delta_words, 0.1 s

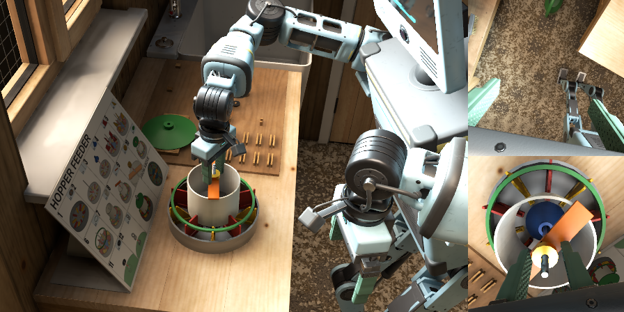R -17 919 957, 0 100 0, -58 0 -81, 37. L 200 685 521, 0 100 0, -15 0 99, 110. Base. Camera 1082, 2 67 74, 100 -4 0

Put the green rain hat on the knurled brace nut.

R up 13 tipaway 0 open 5 L right 0 B500500500
